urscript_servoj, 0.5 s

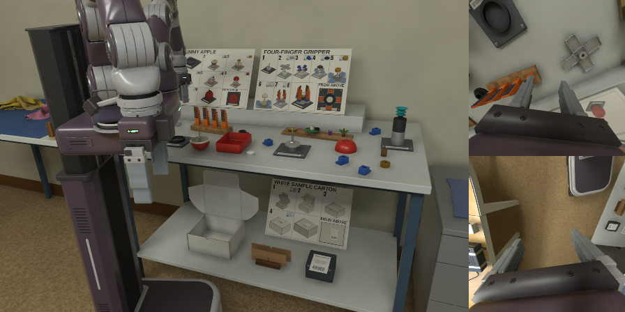R joints 60 20 2 114 0 44 -60, 237 -499 281, 0 0 -100, 0 100 0, 94. L joints 94 38 18 90 0 34 -60, 34 615 146, 0 -1 -100, -55 83 -1, 50. Torso joints 770. Base. Camera 437 -1041 557, -10 92 -39, 100 8 -5
servoj([1.0544, 0.3482, 0.0413, 1.9914, 0.0012, 0.7635, -1.0554]) # right
rq_move(0) # right
servoj([1.6332, 0.6676, 0.3215, 1.5645, 0.0066, 0.5981, -1.0553]) # left
rq_move(120) # left
set_torso([0.770])
set_base([0.000, 0.000, 0.0000])

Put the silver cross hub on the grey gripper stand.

servoj([1.0534, 0.3487, 0.0416, 1.9913, -0.0005, 0.7617, -1.0531]) # right
servoj([1.7952, 0.9588, 0.2443, 1.2513, -0.0086, 0.6856, -1.1271]) # left
set_base([0.000, 0.000, -0.0003])
